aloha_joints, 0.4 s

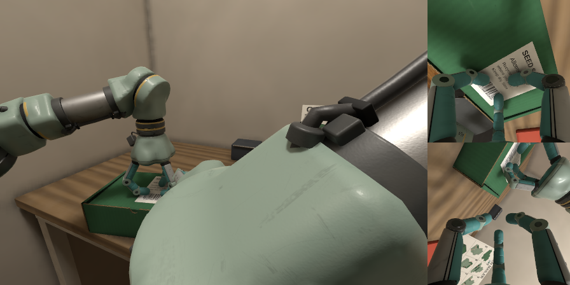R joints 158 5 -104 133 -131 82 -77, 394 60 953, 90 21 -39, 38 9 92, 29, tips 0 -23 146, 19 11 146, -19 11 146. L joints 122 36 -95 90 -111 130 8, 480 198 877, 1 0 -100, 100 -2 1, 35, tips 0 25 131, 22 -12 132, -22 -13 132. Torso joints 45. Base. Head 7 17. Camera 116 13 1125, 95 12 -30, 13 -99 0
[2.137, 0.621, -1.653, 1.576, -1.939, 2.275, 0.148, 0.24, 0.000, 0.025, 0.131, 0.022, -0.012, 0.132, -0.022, -0.013, 0.132, 2.757, 0.087, -1.822, 2.328, -2.281, 1.440, -1.351, 0.20, 0.000, -0.023, 0.146, 0.019, 0.011, 0.146, -0.019, 0.011, 0.146, 0.045, 0.000, 0.000, 0.000, 0.130, 0.300]

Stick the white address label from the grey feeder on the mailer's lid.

[2.160, 0.645, -1.639, 1.637, -1.918, 2.300, 0.178, 0.25, 0.000, 0.026, 0.132, 0.022, -0.013, 0.132, -0.023, -0.013, 0.132, 2.758, 0.087, -1.821, 2.329, -2.280, 1.440, -1.351, 0.20, 0.000, -0.023, 0.146, 0.019, 0.011, 0.146, -0.019, 0.011, 0.146, 0.045, 0.000, 0.000, 0.000, 0.130, 0.301]
